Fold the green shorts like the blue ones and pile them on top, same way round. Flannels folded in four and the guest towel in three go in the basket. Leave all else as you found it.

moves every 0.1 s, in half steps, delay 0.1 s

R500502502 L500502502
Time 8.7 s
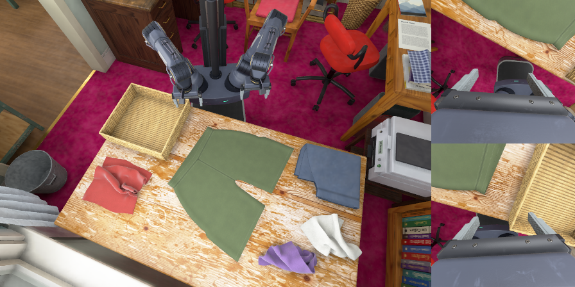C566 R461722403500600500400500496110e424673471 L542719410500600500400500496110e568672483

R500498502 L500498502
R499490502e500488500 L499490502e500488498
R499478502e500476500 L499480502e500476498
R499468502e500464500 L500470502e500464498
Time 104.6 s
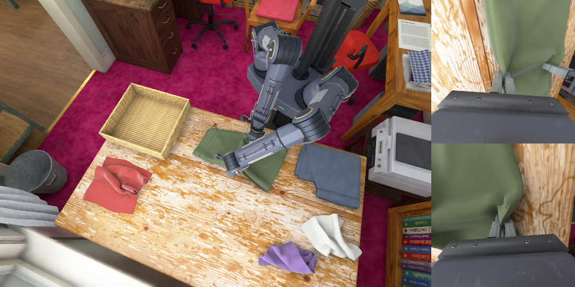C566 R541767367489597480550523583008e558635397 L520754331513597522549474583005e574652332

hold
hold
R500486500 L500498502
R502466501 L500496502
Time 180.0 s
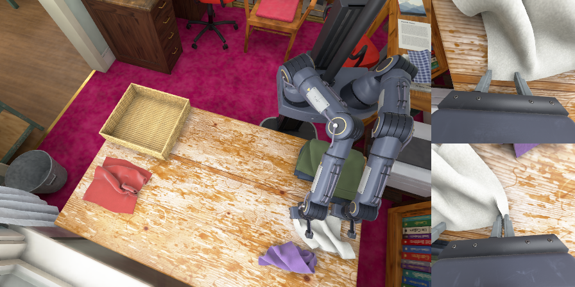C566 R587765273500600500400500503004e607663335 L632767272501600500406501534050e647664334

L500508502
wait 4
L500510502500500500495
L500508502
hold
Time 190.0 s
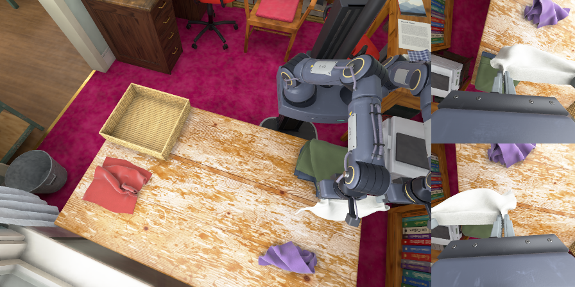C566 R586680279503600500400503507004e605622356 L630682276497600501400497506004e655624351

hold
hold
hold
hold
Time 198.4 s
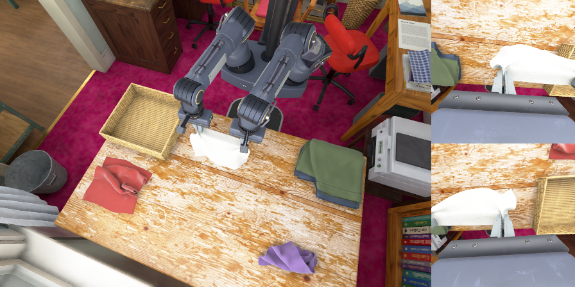C566 R481681346504600499406504533004e519621415 L523682331497600502406496533004e566621398

R557520570e553464553 L559520570
R549522562e545472548 L551522561
R546524559e539476548 L548522558
R543522555e530478546 L545520555
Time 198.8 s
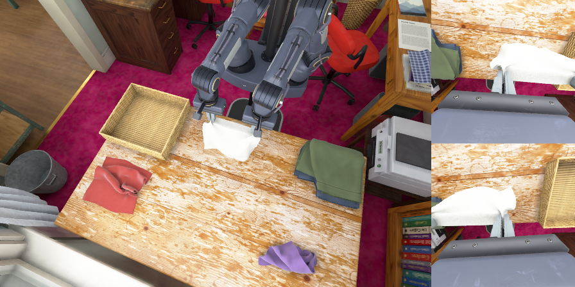C566 R493686360503600499406503533004e531612427 L534686346496600501406496533004e575608411

R538522554e527482543 L540520552500502500500
R533522547 L532520546
R527524541 L527522541
R519522534500502500500 L521520534
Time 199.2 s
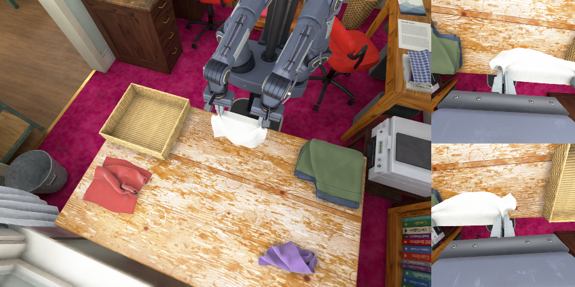C566 R501690371503600499406503533004e536608437 L543690356496600501406496534004e583603418

R514522530 L514520530
R511522526 L511522526
R510522524 L510522524
R510522524 L510522524
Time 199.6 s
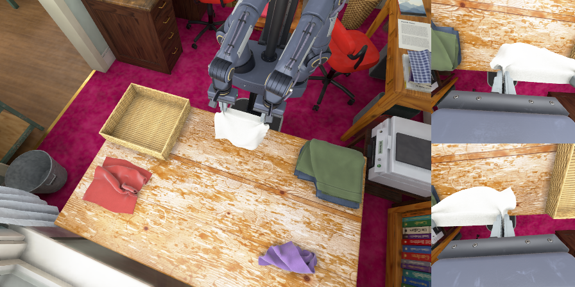C566 R504695377503600499406503533004e538606441 L546695363496600501406496533004e585601421

R508522525 L508522525
R505522521 L507522521
R505522519e509500504 L507522519
R506522515 L506522515
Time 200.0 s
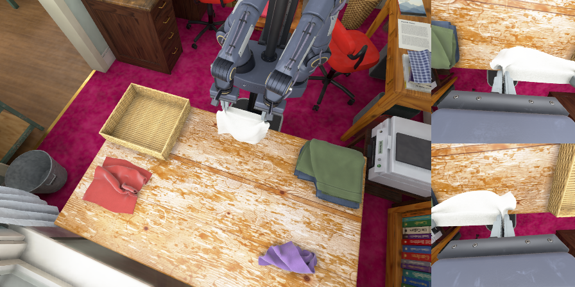C566 R506699382503600499406503533004e539605443 L548699367496600501406496533004e587600422

R503522514 L503522514
R502522510 L503524512
R502522508 L502520508
L503514503
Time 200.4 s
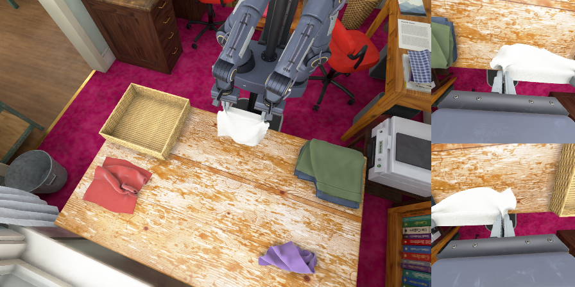C566 R507704384503600499406503533004e540606443 L548704370496600501406496533004e586600422

R501506504
hold
hold
hold
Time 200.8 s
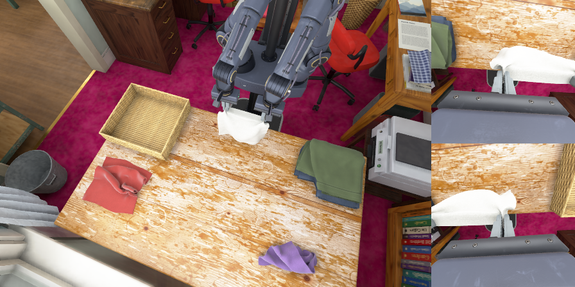C566 R507706385503600499406503533004e540606442 L549706370496600501406496534004e585601422

hold
hold
L498502500
hold
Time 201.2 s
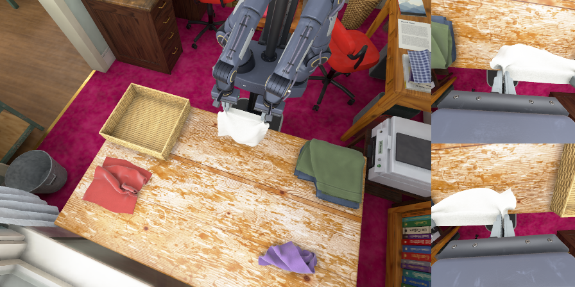C566 R507706385503600499406503533004e540606442 L549705370496600501406496533004e585601422

hold
L500500502
Le496500507
hold
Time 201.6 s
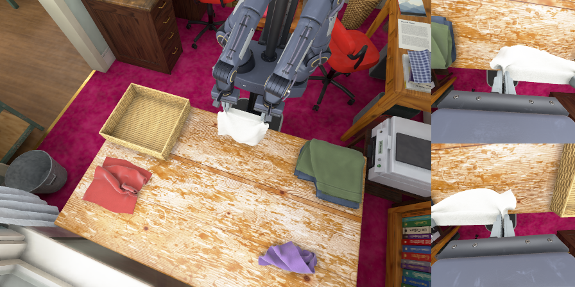C566 R507706385503600499406503533004e540606442 L548706370497600501406496533004e585601422

hold
hold
hold
hold
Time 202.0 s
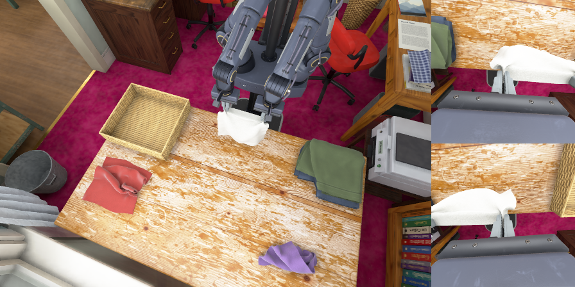C566 R507706385503600499406503533004e540606442 L548705370496600501406496533004e584601422

hold
R505514519 L508516523
R511528534 L514530538
R508538523 L508538525
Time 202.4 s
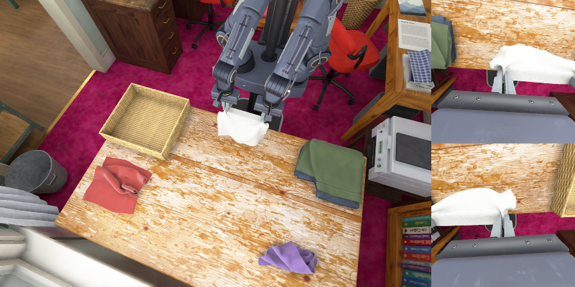C566 R507706386503600499406503533004e540606443 L549707371497600501406496533004e584601423

R499540496 L497540497
R488540470e497522453 L488540470
R482536455e493526446 L485536456
R481532449e490530445 L481532451
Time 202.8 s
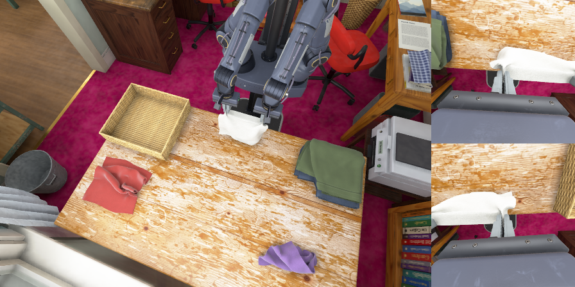C566 R507715386503600499406503533004e540608437 L549715371497600502406496533004e580603419

R480530447e487532448 L480530447
R480530445e485534448 L480528443
R480530447e485534450 L480530445
R480532447e484534452 L480532447
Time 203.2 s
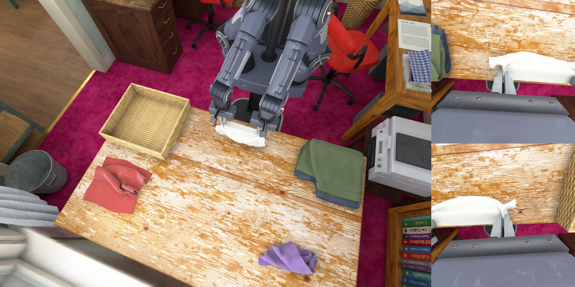C566 R503721374503600499406503533004e538615425 L545721360497600502406496533004e573610410

R481534449e482538453 L481534449
R481536449e482542455 L480536447
R480536447e482544455 L480536447
R480534447e481544457 L481534449
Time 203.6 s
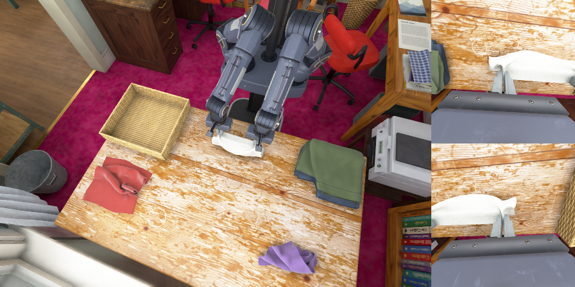C566 R499728363503600499406503533004e534624415 L540728348497600502406496533004e568619400

R480532447e478544460 L480532447
R480532447e476548463 L480532445
R480532445e476550463 L480532445
R480530443e472552464 L480530445
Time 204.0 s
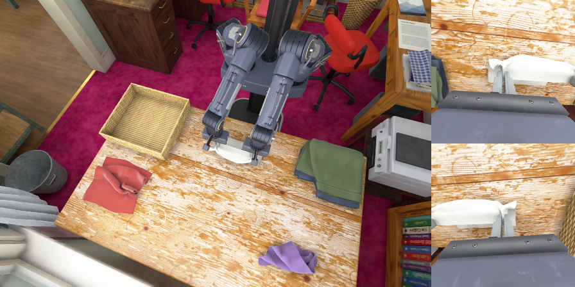C566 R495735351503600499406503533004e530634406 L536735336497600502406496533004e564629392

R478530444e471554468 L480530443
R478528446e468556471 L480528443
R480526447e466556473 L482526447
R488516468e478534485 L490516469
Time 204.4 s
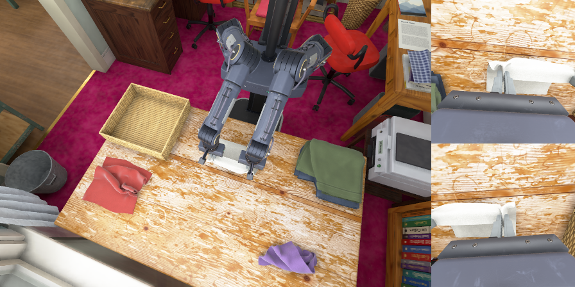C566 R490741338503600499406503533004e524646399 L532741324497600502406496533004e561642383

Re492514494 L496506491
R500498502
L501500504498502499500
L502502501
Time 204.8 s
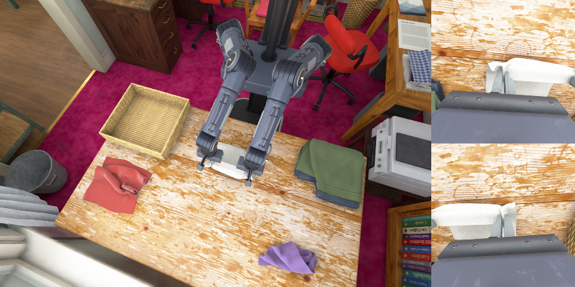C566 R489743334503600499406503533004e521650396 L530743320496600501406496533004e561646381

hold
hold
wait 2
R499500502
hold
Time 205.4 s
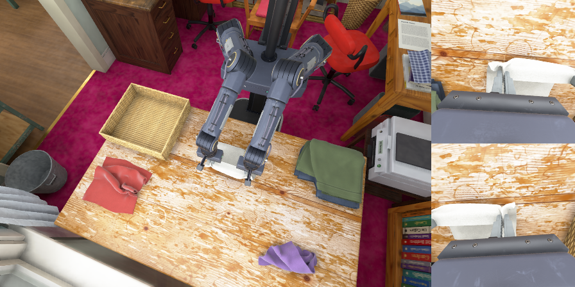C566 R489743334503600499406503533004e521650396 L530743319497600501406497534004e561646381

hold
hold
R510502522 L507500521500500500500
R517502541 L516502539
R519502549 L518502547
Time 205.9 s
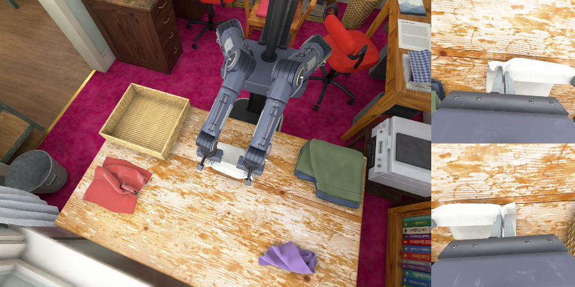C566 R489743335503600499406504533004e522649397 L531744321497600501406497534004e561645382

R519504549 L518504547500500502500
R518508547 L518506545
R518512545 L516510546
R516518546e519484512 L516516546
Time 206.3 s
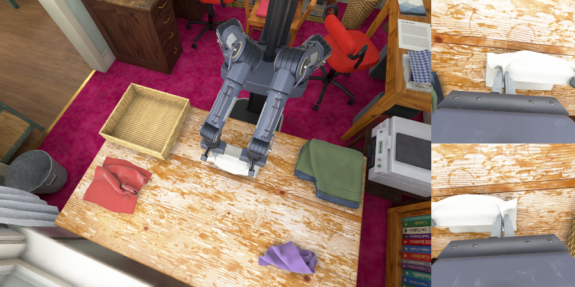C566 R493744345503600499406504533004e527642401 L534744330496600501406496533004e562637386

R518522545e517488510 L516522546
R515528544e513490509 L518528545
R515530542e510494506 L515530542
R509520527 L509520527
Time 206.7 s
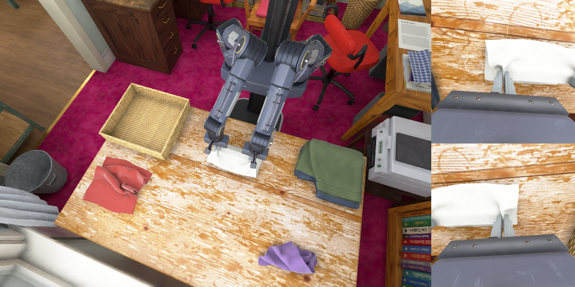C566 R496748355503600499406503533004e530639403 L538748340496600501406496533004e562634389

hold
hold
R500502502
hold
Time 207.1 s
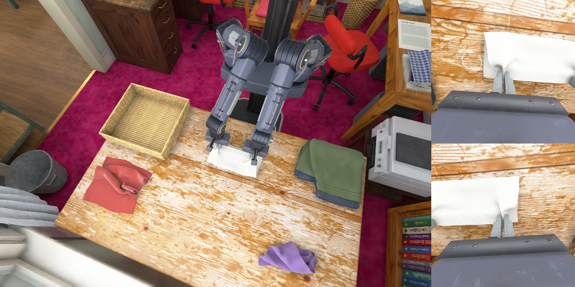C566 R497751358503600499406503533004e530639403 L539751343496600501406496533004e562633389

hold
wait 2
R507510513498502500500 L507510511500502500500
R513518526498504500500 L511520520500504500500
R514522530500506500500 L514522521500504498500
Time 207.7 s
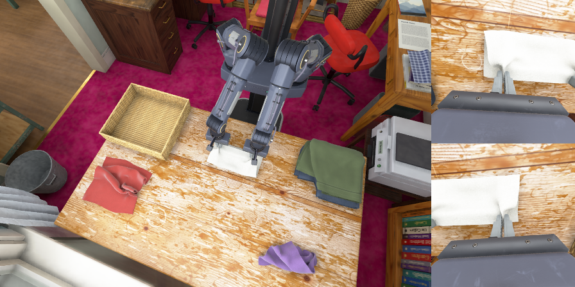C566 R498752359503600498406503534004e531638403 L539752344496600501406496534004e562633389

R511522526 L513522519500504498500
R509522520500504498500 L510520516500504500500
R509520518 L510520516500504500500
R508518515500502500500 L507518513
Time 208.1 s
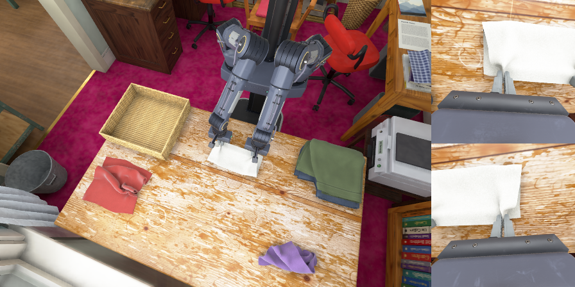C566 R500757364504600498407504537004e531638404 L542756348497600501407496536004e562634389

R507518513 L507518513
R505518511 L506518509
R504514509500502500500 L504516507
R501508506
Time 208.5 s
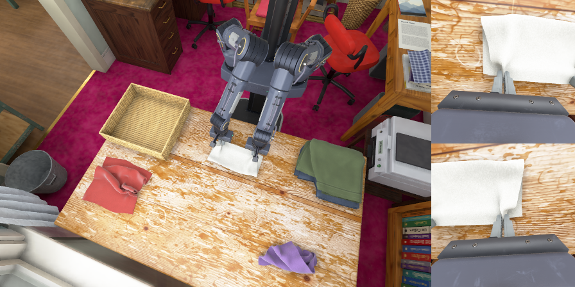C566 R502760366504600498407504537004e531640403 L543760350497600501407497537004e561636387

hold
R500502502
hold
L502502501
hold
R500502502500500500540 L500502502500500500540
R500502502500502500540 L500500502500500500540
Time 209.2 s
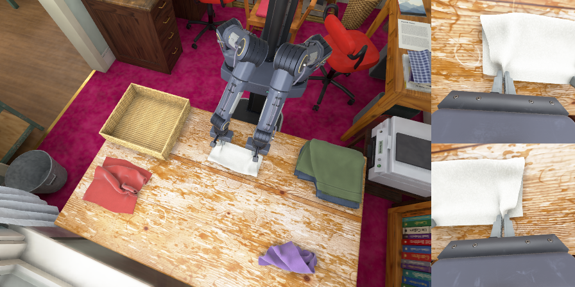C566 R502761367504600498407504537004e531640403 L543761350497600501407497537004e561636387

R499500502500502500540 L500500502500502500540
R500500502500500500540 L500500502500502500540
R500500502500500500533 L500502502500500500537
hold
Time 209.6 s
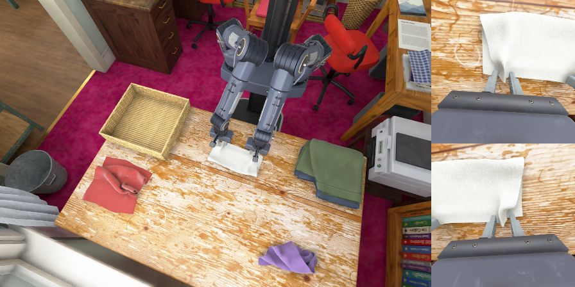C566 R502761367504600498407504538037e531640403 L543761350497600502407497537032e561636387

hold
hold
hold
hold
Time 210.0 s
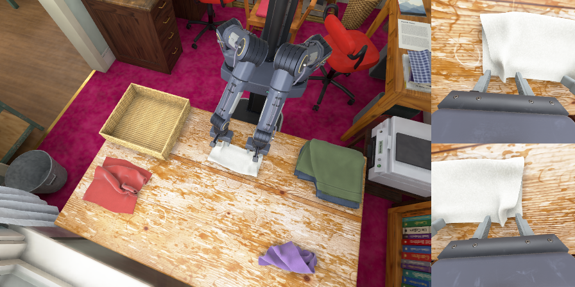C566 R502761367504600499407504538055e531640403 L543761350497600502407497537055e561636387

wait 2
R500488502 L500484500
R499472502e514482513 L502470500
R497464503 L504464501
R497468503 L507468502
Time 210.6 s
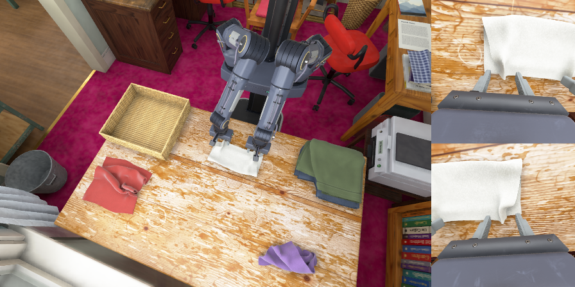C566 R501757367504600498407504538055e532638404 L543757350497600502407497537055e562634388

R493466506 L506468499
R490466509500498502500 L508472498500498498503
R486468518 L514474497
R480470526500498502503 L519474495498498499500
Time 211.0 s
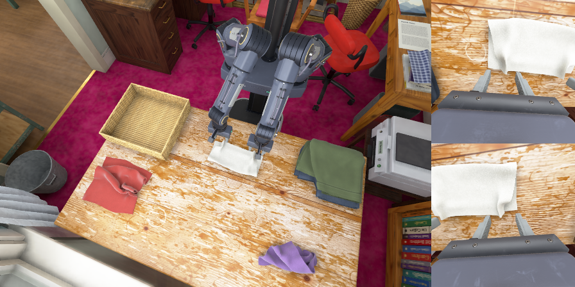C566 R500749368503600499407503537055e532633407 L545750349498600501407497536055e564629391

R473468534501496504500 L523476492
R467468541501496504504 L527476491500498498500
R463468549 L532478488500498498500
R458470554500498502500e480464528 L534480487500498498500e514486505
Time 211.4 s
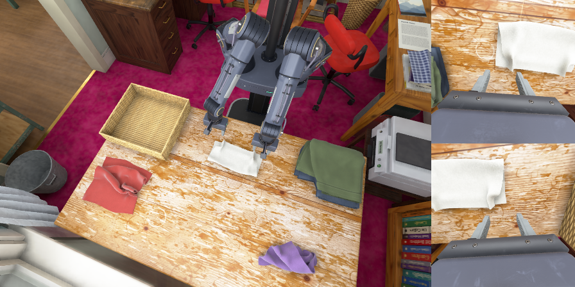C566 R493742375501600499406501535059e530626412 L550744347499600500406499535058e568625392

R454470561e478464528 L540484486500498498500
R454472561500498502500 L540484486500498498503
R471484540500498502500 L525490492
R489496515 L508498498
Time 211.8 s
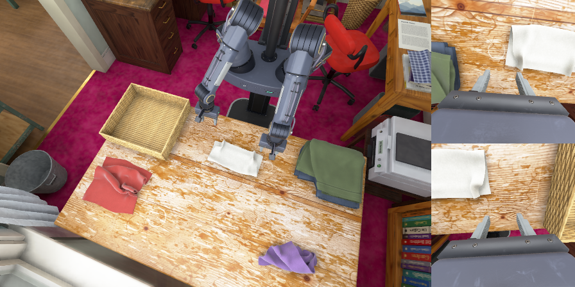C566 R484736387500600499406500534059e524618418 L558740344500600500406500534058e571622392

hold
hold
hold
hold
R513514478500500500493 L488510501498500500491
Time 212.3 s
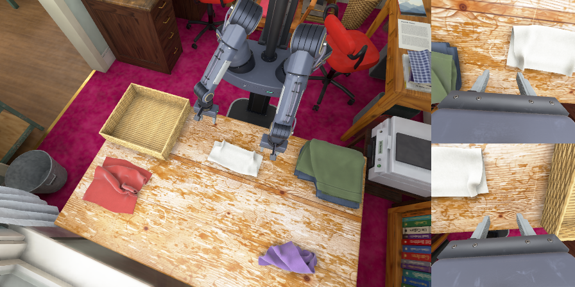C566 R483735388500600499406500533059e524617419 L558740344500600500406500534061e572622392

R524526457500500500485 L478518502498500500484
R528532448 L473522501
R525530450500500500477 L475522500500500500476
R522530455 L475522500
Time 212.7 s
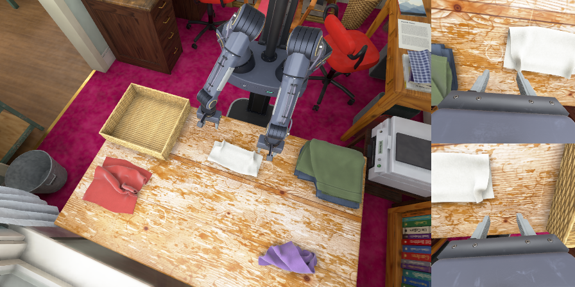C566 R487740380500600500406500533059e526622414 L554743344500600500406500534061e569624392

R523530459500500500482 L478522502500498500479
R519530462 L480522501
R518530465500500500492 L482522501500500500492
R515528469e512532483 L485524500
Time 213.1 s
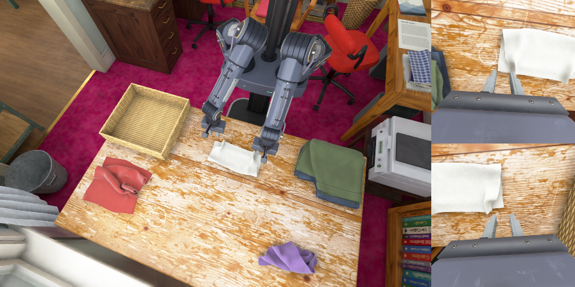C566 R492746371500600500406499533029e529630409 L549748344500600500406500533028e565628391

R514528474500500500492e512532483 L485524500500500500492
R513528478e506526484 L488524501
R512528481498500499495e502524485 L490522501498500500495
R507528486e501522487 L492524502
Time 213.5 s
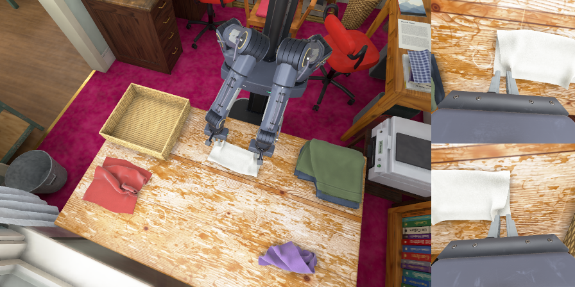C566 R495752365500600501406499533013e531637405 L546752343500600500406500533012e562633389

R506526490500500500495e499520490 L494524501500500500495
R505526495 L498524500
R502528500 L500526502
R499526502 L500526502
